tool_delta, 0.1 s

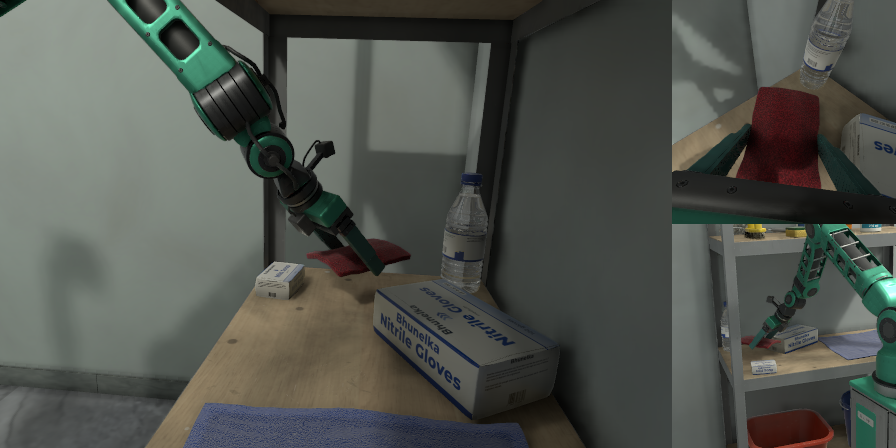R 48 265 781, 54 73 41, 59 1 -81, 103. Camera 347, 1 25 97, 100 -4 0

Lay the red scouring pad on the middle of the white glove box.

R500513493487499514499
